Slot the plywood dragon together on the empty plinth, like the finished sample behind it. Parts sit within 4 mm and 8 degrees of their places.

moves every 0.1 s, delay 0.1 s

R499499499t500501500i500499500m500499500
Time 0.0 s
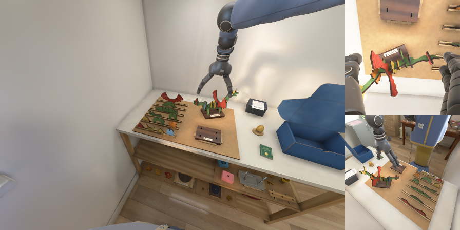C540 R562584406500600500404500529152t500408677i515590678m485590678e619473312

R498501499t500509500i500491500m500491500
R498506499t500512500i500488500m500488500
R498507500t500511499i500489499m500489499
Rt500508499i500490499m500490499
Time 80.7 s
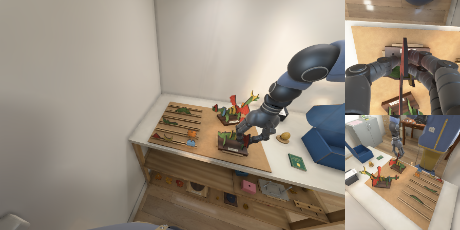C540 R589611339494600503404494529014t500481677i515517678m485517678e673495269

R499490499
R500479499e499491490
R499465499500498500500e497484486
R497458500500496500500e495481486
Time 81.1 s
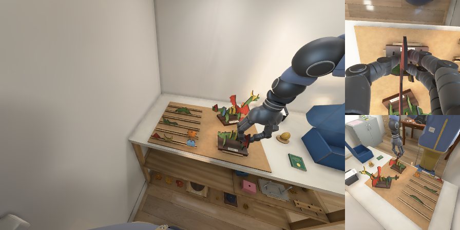C540 R589603338494600503404494528014t500481677i515517678m485517678e672491265

R489458505500490499500
R480464509500484499500
R473469514499481499500
R470474515499480499500e476479520
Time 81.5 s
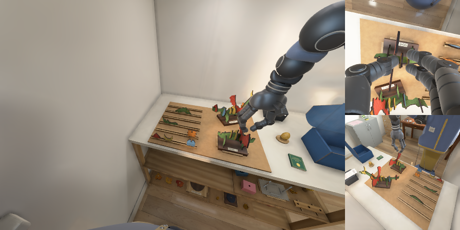C540 R584589341494600502401494512014t500481677i515517678m485517678e668484266

R467477516500480499500e474479521
R466481515500480500500e474482521
R465483516500481500500
R464486517501481500500
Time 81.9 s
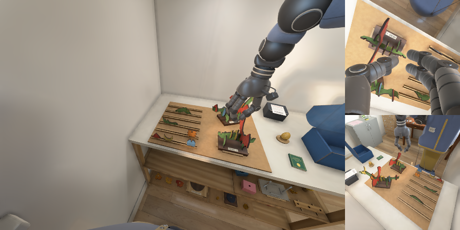C540 R569580349495600500402495480014t500481677i515517678m485517678e653472277

R462490518501480500500
R462494518501480500500e470489527
R462499518500480499500e469489527
R462503517501481499500e469494528
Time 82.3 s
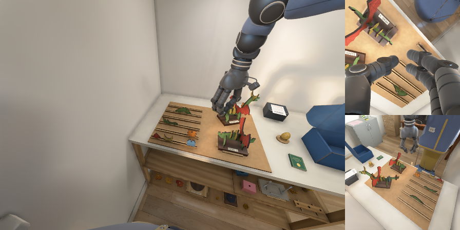C540 R554577356497600499412497452014t500481677i515517678m485517678e640467289

R463509516501481500500e472500529
R466513516501481500500e474503528
R469520515501480500500e475506529
R471526513501480500500e477509528
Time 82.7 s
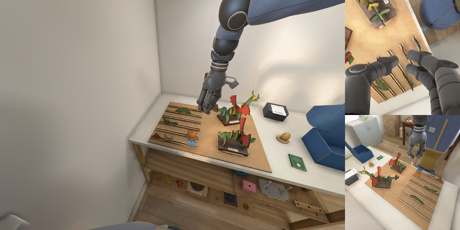C540 R539583363498600499429498430014t500481677i515517678m485517678e627466301

R476531510501480500500e481512527
R481534508501481500500e485515525
R486536506501481500500e489517523
R490537504501481500500e491517521
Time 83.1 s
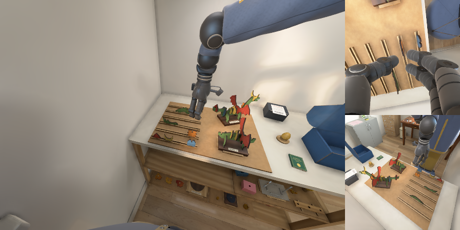C540 R532596367499600498449498414014t500481677i515517678m485517678e620470309

R493534502501483500500e494516518
R495530500501486500500e497515514
R498524499501491500500e500514511
R498517499501495500500e501511508
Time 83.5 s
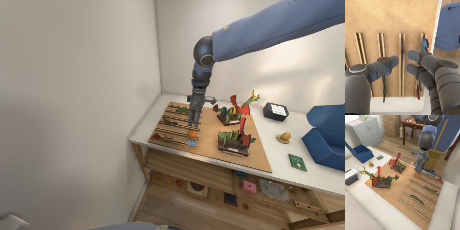C540 R530611368499600499471499404014t500481677i515517678m485517678e616477318

R499508499e502506505
R499503499e502504502
Re502502500
R499499499500500500500
